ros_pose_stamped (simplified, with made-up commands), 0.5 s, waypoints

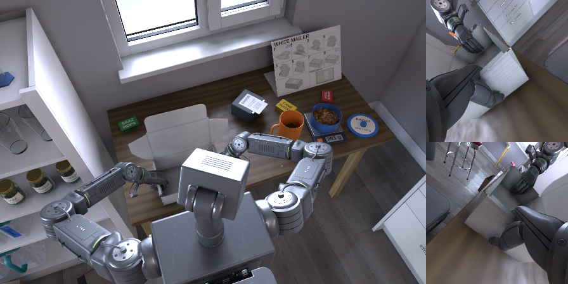R 450 -152 24, 1 1 -100, 6 100 1, 5, tips 13 28 104, 18 45 106, 3 46 106, -11 46 102, -24 47 92. L 458 106 26, 1 0 -100, 2 100 0, 5, tips 13 -32 103, 18 -49 105, 4 -49 104, -10 -50 102, -23 -50 92. Base. Camera -223 55 1261, 55 -15 -82, -31 -95 -3
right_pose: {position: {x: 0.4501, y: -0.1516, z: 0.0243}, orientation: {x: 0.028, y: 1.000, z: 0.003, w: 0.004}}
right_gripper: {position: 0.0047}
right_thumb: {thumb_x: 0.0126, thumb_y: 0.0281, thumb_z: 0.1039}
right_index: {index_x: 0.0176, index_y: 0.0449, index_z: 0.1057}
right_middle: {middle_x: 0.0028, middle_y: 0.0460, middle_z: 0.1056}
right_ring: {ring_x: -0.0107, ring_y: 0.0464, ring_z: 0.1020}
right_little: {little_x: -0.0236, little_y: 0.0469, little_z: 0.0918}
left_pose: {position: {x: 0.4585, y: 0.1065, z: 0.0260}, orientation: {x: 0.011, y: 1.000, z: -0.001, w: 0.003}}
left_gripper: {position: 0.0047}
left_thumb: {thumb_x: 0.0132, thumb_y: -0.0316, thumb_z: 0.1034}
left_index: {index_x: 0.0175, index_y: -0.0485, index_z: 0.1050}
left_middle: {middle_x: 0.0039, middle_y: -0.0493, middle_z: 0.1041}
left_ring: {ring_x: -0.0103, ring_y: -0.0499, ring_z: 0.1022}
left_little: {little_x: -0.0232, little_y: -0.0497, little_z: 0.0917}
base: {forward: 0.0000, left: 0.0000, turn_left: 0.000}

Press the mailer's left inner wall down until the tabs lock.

right_pose: {position: {x: 0.4503, y: -0.1533, z: 0.0207}, orientation: {x: 0.028, y: 1.000, z: 0.005, w: -0.001}}
right_gripper: {position: 0.0000}
right_thumb: {thumb_x: 0.0137, thumb_y: 0.0402, thumb_z: 0.1000}
right_index: {index_x: 0.0168, index_y: 0.0342, index_z: 0.1011}
right_middle: {middle_x: 0.0033, middle_y: 0.0418, middle_z: 0.1036}
right_ring: {ring_x: -0.0104, ring_y: 0.0433, ring_z: 0.1009}
right_little: {little_x: -0.0225, little_y: 0.0458, little_z: 0.0911}
left_pose: {position: {x: 0.4577, y: 0.1083, z: 0.0175}, orientation: {x: 0.009, y: 1.000, z: 0.000, w: -0.004}}
left_gripper: {position: 0.0000}
left_thumb: {thumb_x: 0.0134, thumb_y: -0.0428, thumb_z: 0.0993}
left_index: {index_x: 0.0175, index_y: -0.0415, index_z: 0.1030}
left_middle: {middle_x: 0.0039, middle_y: -0.0472, middle_z: 0.1041}
left_ring: {ring_x: -0.0103, ring_y: -0.0479, ring_z: 0.1012}
left_little: {little_x: -0.0233, little_y: -0.0504, little_z: 0.0915}
base: {forward: 0.0000, left: 0.0001, turn_left: 0.000}
